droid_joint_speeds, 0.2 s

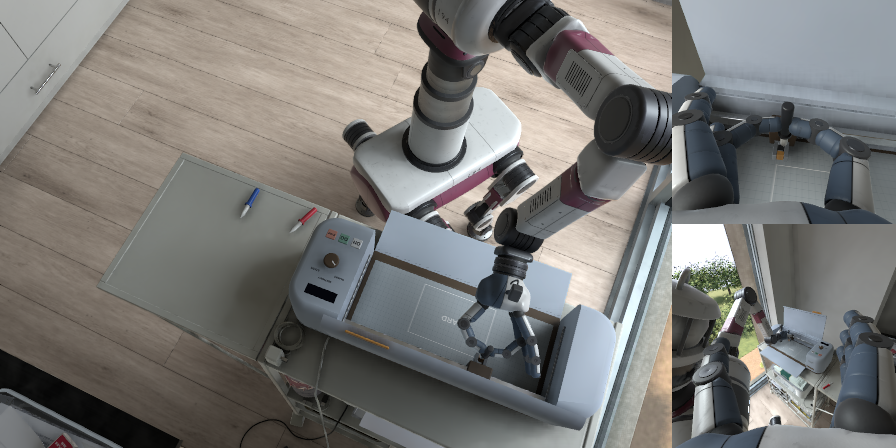R joints 146 72 91 130 -24 -31 78, 289 -79 1497, 20 98 -7, 98 -20 -3, 126, tips 0 -75 145, 23 74 147, 0 74 147, -23 74 147. L joints 152 50 -33 127 -9 70 72, 437 627 1036, 72 62 -31, 65 -76 0, 5, tips 0 14 128, 23 -81 143, 0 -8 130, -23 -81 144. Torso joints 261. Camera 762 695 2092, -20 -37 -91, -85 53 -3

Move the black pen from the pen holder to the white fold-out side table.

[-0.02, 0.02, 0.00, 0.01, 0.01, 0.00, -0.02, 0.00, 0.000, 0.000, 0.000, 0.000, 0.000, 0.000, 0.000, 0.000, 0.000, 0.000, 0.000, 0.000, 0.14, -0.49, -0.10, 0.34, 0.11, 0.02, 0.15, 1.00, 0.000, 0.000, 0.000, 0.000, 0.011, 0.008, 0.000, 0.000, 0.000, 0.000, -0.003, -0.004, 0.005]
